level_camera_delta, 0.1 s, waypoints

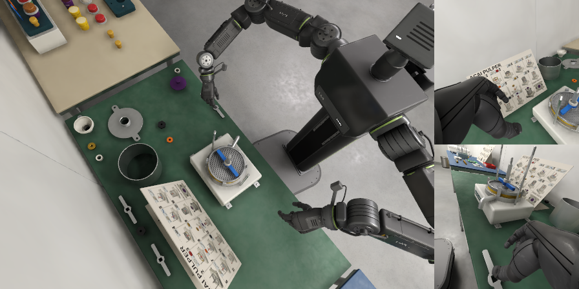R 70 1002 599, 40 91 -9, -23 0 -97, 23, tips 13 15 105, 13 64 106, 5 37 63, -8 33 56, -18 32 50. L 268 742 85, -21 89 40, 88 0 47, 26, tips 13 -13 105, 13 -66 105, 5 -37 62, -8 -34 55, -18 -33 50. Base. Camera 1844, 7 93 36, 100 -7 0

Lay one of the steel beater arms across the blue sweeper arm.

R499525513500492501501t500499500i500500500m500500500r500502498l500500499 L500500499500500500501t501500500m500500500r500500499l501500500 B500501499
